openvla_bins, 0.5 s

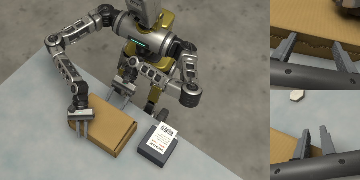R -231 198 1375, 4 99 13, -100 3 5, 20. L -91 60 1426, -47 87 16, -84 -49 22, 70. Base. Camera 1403, 4 -47 -88

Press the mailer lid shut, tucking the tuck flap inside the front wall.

129 125 125 91 107 135 46 158 143 86 105 174 148 163 128 128 128
